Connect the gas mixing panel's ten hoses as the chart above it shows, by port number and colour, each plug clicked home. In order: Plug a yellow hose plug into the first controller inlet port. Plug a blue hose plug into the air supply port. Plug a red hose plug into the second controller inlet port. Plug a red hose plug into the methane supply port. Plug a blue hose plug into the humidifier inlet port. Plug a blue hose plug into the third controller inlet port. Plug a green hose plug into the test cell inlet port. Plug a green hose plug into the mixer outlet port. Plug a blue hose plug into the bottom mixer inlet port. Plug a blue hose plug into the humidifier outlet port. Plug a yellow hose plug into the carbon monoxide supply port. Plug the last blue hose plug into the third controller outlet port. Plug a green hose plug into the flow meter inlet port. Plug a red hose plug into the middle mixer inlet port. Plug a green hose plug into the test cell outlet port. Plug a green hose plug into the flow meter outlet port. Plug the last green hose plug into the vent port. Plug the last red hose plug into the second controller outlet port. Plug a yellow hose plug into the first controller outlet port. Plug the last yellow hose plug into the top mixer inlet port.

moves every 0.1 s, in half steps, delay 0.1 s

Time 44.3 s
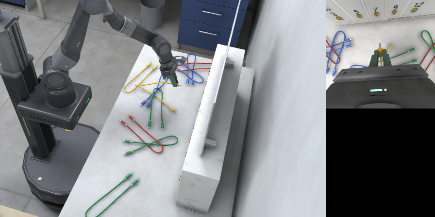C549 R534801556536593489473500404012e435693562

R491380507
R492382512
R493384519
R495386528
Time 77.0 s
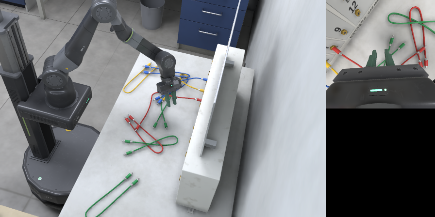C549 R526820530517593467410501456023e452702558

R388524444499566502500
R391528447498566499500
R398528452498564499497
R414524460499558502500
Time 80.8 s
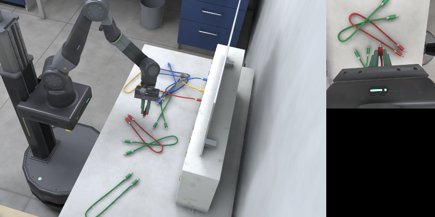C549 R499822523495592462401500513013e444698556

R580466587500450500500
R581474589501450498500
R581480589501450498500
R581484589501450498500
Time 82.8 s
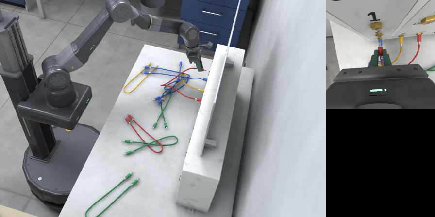C549 R568810588537592489471500404013e464717580

hold
hold
R508498496
R517498493502498501500
R520498492
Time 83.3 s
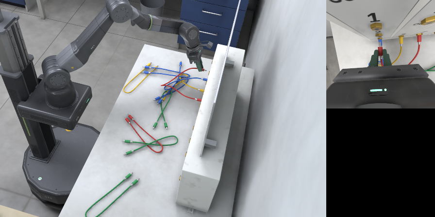C549 R569810587537592489471500404013e465719580

R517496493
R519498494
R522498493
R524498491
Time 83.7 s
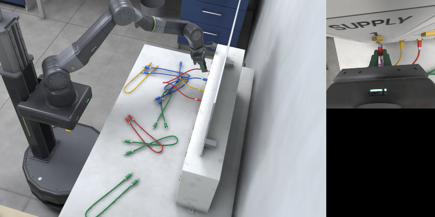C549 R573810586536593490472500404013e468721579

R524498491
hold
R515498494
R515498494499500496500
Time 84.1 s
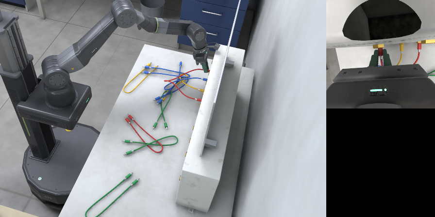C549 R575810585534593490472500404013e470724579

hold
hold
R503498497
R494498498
R494498500
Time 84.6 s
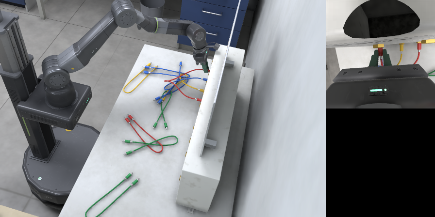C549 R575810585535593490472500404013e470723579

R494498498
hold
hold
R494498498500500500513
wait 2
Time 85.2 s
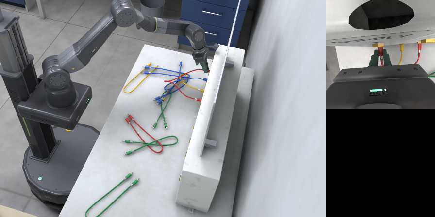C549 R575810585537592490472500404013e469722579

hold
hold
hold
R494490498
R489474501500498500500
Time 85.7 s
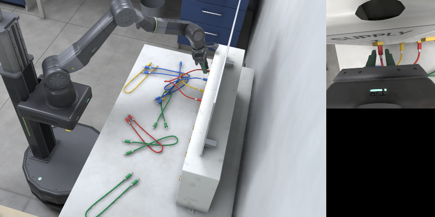C549 R575810586536593490472500404026e468721579

R477466507500486500500
R464470513500468500500
R452478517500452500500
R444486521500440500500
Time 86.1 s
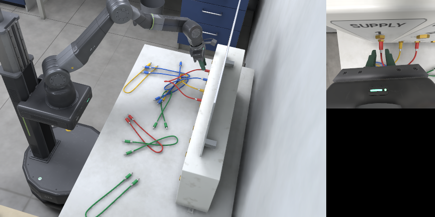C549 R569804588538593496489500401026e461714577

R441494524500434500500
R442502522500434500500
R442506522499434502500
R440508521499432502500
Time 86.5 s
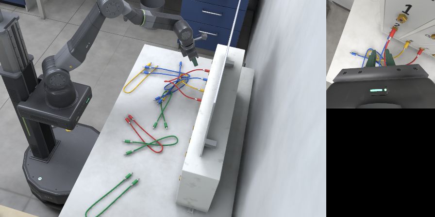C549 R557804593535593514538500407026e454706574

R440512521502432501500
R440514520502434501500
R440518520500434500500
R442518520500432500500
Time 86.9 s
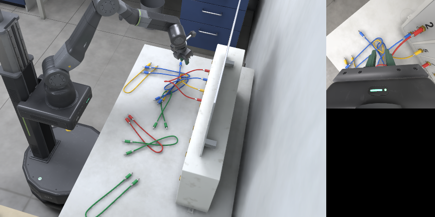C549 R545807598525593528574500433026e451704572

R440520520500432500497
R441522518500432500500
R442522516500432500500
R444522515499434502500
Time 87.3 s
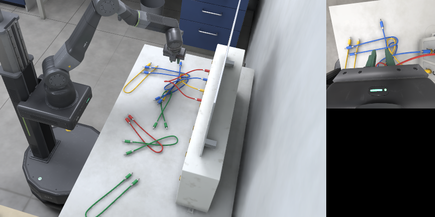C549 R533812602508593537598500479026e451704572

R444524515499434502500
R445526513500432500500
R445526511500434500500
R447524511500434500500
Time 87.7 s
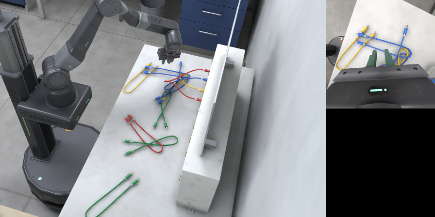C549 R521818606489593536595500530023e454707575

R450526510500434500500
R452526509500434500500
R453526507500434500500
R458526505500434500500
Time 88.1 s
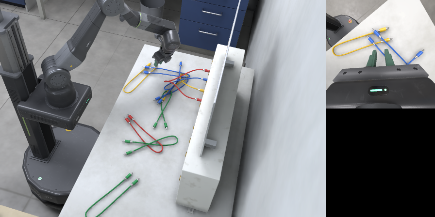C549 R509825609471593524564500577023e456710582

R465522505500438500500
R472518503500446500500
R481514500500458500500
R488508498500470500500
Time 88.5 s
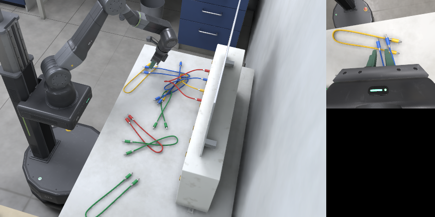C549 R502829610464593510528500596023e456713586

R492504497500484500500
R496500499500494500500
hold
hold
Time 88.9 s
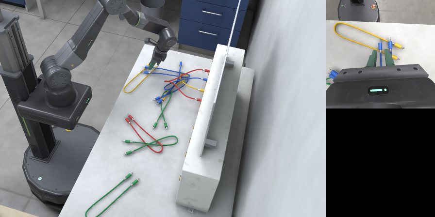C549 R501831610463593505513500599023e456714588

hold
R492508499500506500506
R484516499500514500500
R479526499500520500500
R478532501501522498500
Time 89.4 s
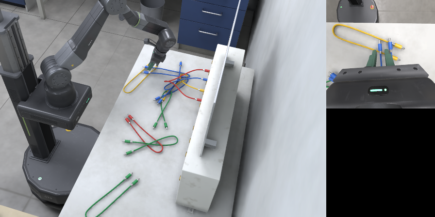C549 R500833610463593507519500598023e456714588

R484532499500514500500
R490526499500506500500
R496522499
R498516499
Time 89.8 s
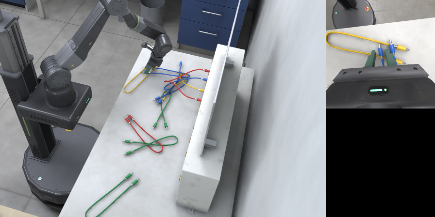C549 R496840610464593511529500596029e458715589

R498508499
R498502499
R498502499500500500471
hold
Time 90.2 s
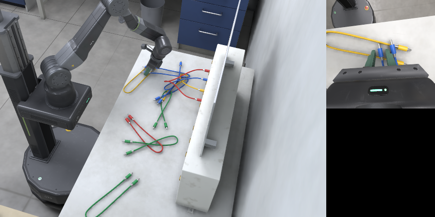C549 R496842610464593510529501596029e459716590

hold
hold
hold
hold
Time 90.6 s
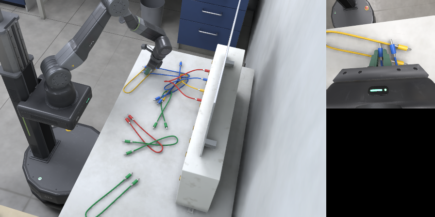C549 R496842610464593511529501596012e459717590

hold
hold
R499482497501502498500
R499462496500508500500
R501438492502522501500
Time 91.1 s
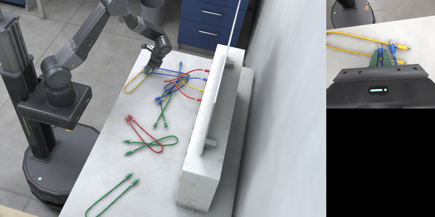C549 R497838610464593512532500595012e457714588

R502422488502540501500
R503404484501554503500
R507394481501562503500
R509390480501564503500
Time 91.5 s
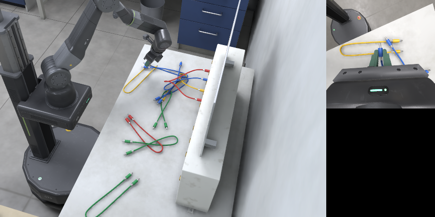C549 R498821607469592523561500580012e450706581

R509388480501566503500
R509388480502566501500
R508390477502566501500
R510390478502564501500
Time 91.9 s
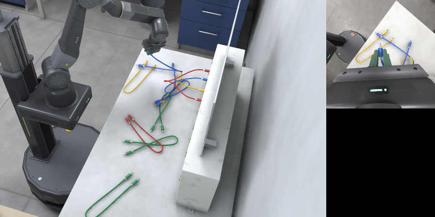C549 R500797603484592537592500540012e434694569

R510390476502564501500
R510390472502566501500
R511392463502566501500
R509398450502566501500
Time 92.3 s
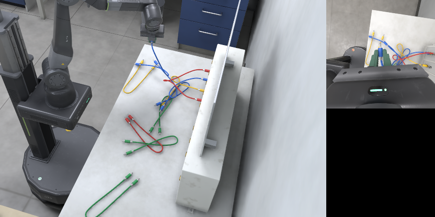C549 R503773597504591541600500490012e416686561

R505406436503566499500
R501418418501562498500
R498432402500558500500
R496452389500552500500
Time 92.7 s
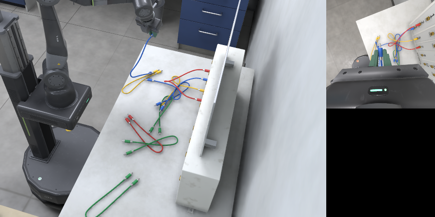C549 R503753581524590536583500445012e400683555

R494468382501544498500
R491482380501536498500
R489494380498530499500
R488500377497526501500
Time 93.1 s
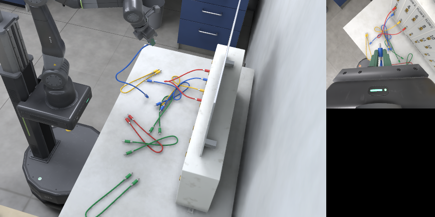C549 R501746552536590527559500420012e389683552

R488502377499526502500
R488502377500526500500
R488502377498526499500
R488502377498526499500
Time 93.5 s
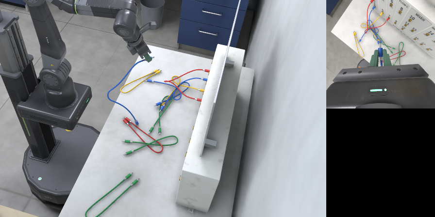C549 R499746528540589521544501410012e390683552

R489502380498524499500
R489502390498522499500
R492504408498520499500
R495502447
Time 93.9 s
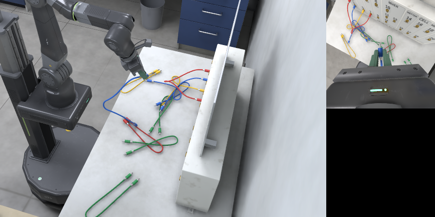C549 R495746501544589512525500403012e395683549

R499502485499502502500
hold
hold
hold
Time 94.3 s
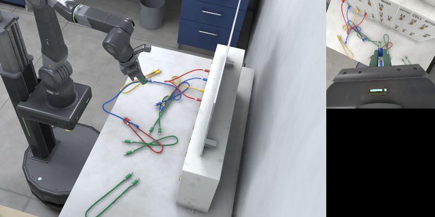C549 R495747499543589511524500403012e396683549

hold
hold
R501500503
hold
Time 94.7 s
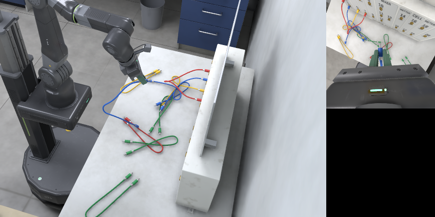C549 R495747499543589511524500403012e396683549

hold
hold
R496500482500504500500
R493500464500508500500
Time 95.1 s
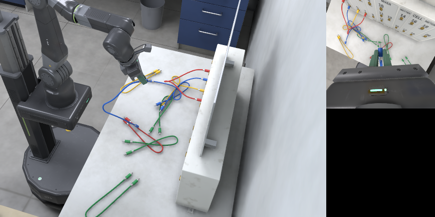C549 R495747497543589511523500403012e397683548

R494500456500510500500
R496498452498512499500
R493500434498514499500
R490500414500518500500
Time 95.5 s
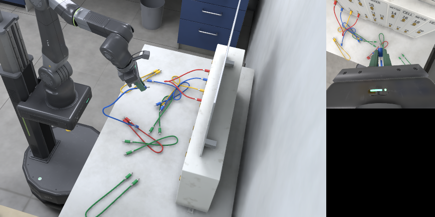C549 R494747488544589507516500401012e399683546

R490502393500524500500
R494506384498528499500
R508518384499532497500
R528532395499534497500
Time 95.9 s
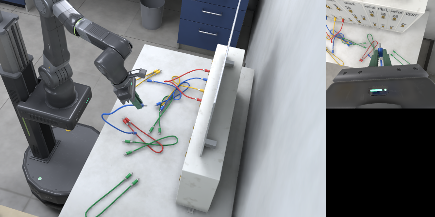C549 R493748464546589499497500400012e406685538

R553552438498532499500
R574568488498526499500
R575572539498516499500
R567568570498508499500
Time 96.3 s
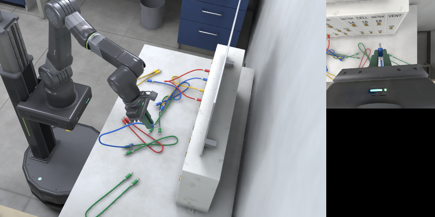C549 R505761453545589489476500403012e418689529

R559562586
R555562591
R553568586
R550574576
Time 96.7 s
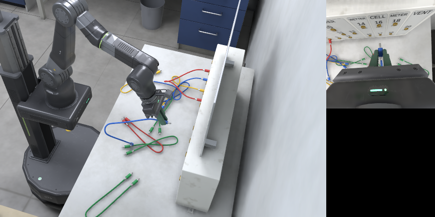C549 R519776471544589487473500404012e424690533

R542584561
R535594546
R527602526
R519606511
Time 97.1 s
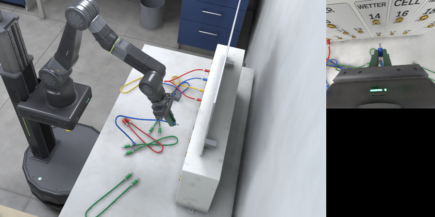C549 R529799483544589488474500404012e438696533

R514606503
R511602499
R516590497
R523572493
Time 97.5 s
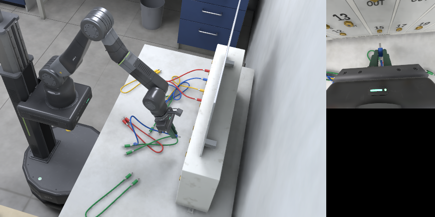C549 R532819483544589488474500404012e448703530

R530540492
R530512492
R517498495
hold
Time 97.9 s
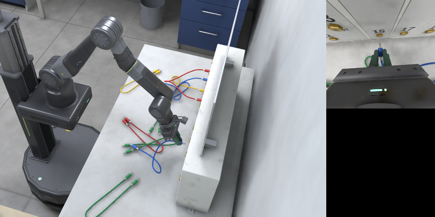C549 R539827481544589488474500403012e457710527

R497498501
hold
hold
hold
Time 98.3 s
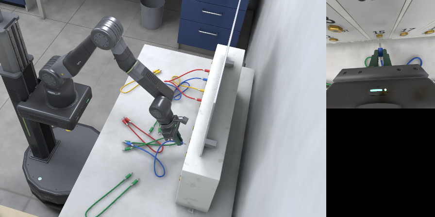C549 R539827481545589488474500404012e457710527

hold
hold
R510496497500502500500
R521496495
R523498495500502500500
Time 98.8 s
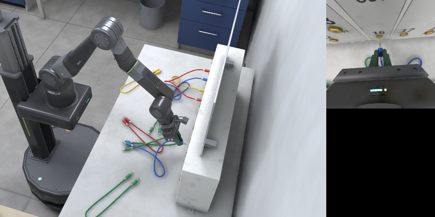C549 R540827481545589487473500404012e458711527

R518498496
R518498496
R521498495
R528498493
